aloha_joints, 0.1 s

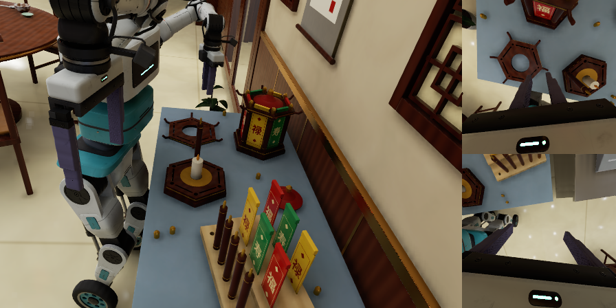R joints 141 -2 89 82 39 98 96, 285 -542 470, 0 0 -100, 0 -100 0, 128. L joints 127 67 -105 135 -67 93 -73, 299 250 273, 0 0 -100, 64 -77 0, 35. Torso joints 384. Base. Camera 551 -958 834, -7 82 -57, 97 19 15
[2.210, 1.162, -1.840, 2.359, -1.170, 1.625, -1.278, 0.28, 2.467, -0.039, 1.558, 1.437, 0.681, 1.712, 1.668, 1.00, 0.384, 0.000, 0.000, 0.000]

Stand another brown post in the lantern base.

[2.213, 1.166, -1.840, 2.363, -1.170, 1.627, -1.277, 0.28, 2.470, -0.043, 1.556, 1.443, 0.680, 1.712, 1.665, 1.00, 0.384, -0.003, 0.000, 0.023]
